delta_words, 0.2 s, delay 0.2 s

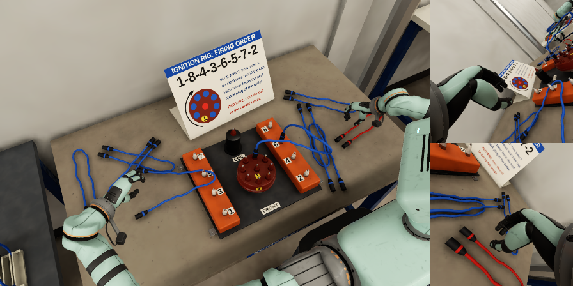R 495 968 754, -1 100 -1, -62 0 78, 22, tips 13 22 105, 20 57 106, 5 57 105. L -237 794 402, 28 80 54, -32 60 -73, 22, tips 12 -22 104, 20 -56 105, 6 -57 105. Base. Camera 1052, -2 83 56, 100 3 0

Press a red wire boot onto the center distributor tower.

R right 2 down 43 near 2 tipaway 0 close 1t500500500i500500500m500500500 L right 0 close 1t500500500i500499499m500500499
